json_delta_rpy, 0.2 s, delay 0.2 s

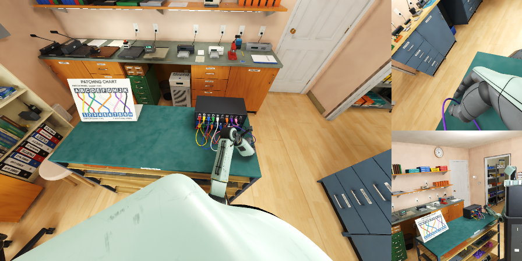R 606 262 900, 83 24 -50, -10 -82 -56, 9, tips 20 36 148, 21 76 150, 8 53 89, -13 49 80. Base. Head 59 52. Camera 69 64 1606, 32 53 -79, 86 -51 0

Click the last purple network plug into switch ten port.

{"arm": {"grip": 0.01, "thumb": {"thumb_x": 0.0, "thumb_y": 2.0, "thumb_z": 0.0}, "index": {"index_x": 0.6, "index_y": -2.9, "index_z": 0.1}}}
